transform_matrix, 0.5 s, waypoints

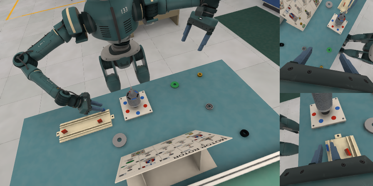R 401 -220 878, 0 65 -76, 100 1 0, 24. L 412 302 1158, 13 -40 -91, -95 -31 0, 90. Base. Camera 935 -53 1591, -61 9 -79, 28 95 -11
right matrix: -0.009 1.000 -0.003 0.401 0.762 0.009 0.648 -0.220 0.648 0.003 -0.762 0.878; gripper: 0.024
left matrix: 0.280 -0.951 0.133 0.412 -0.862 -0.310 -0.401 0.302 0.422 -0.002 -0.906 1.158; gripper: 0.090
base: 0.000 0.000 0.000

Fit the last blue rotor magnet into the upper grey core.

right matrix: -0.010 1.000 -0.004 0.402 0.763 0.010 0.646 -0.219 0.646 0.003 -0.763 0.857; gripper: 0.019
left matrix: 0.280 -0.951 0.133 0.412 -0.862 -0.310 -0.401 0.302 0.422 -0.002 -0.906 1.159
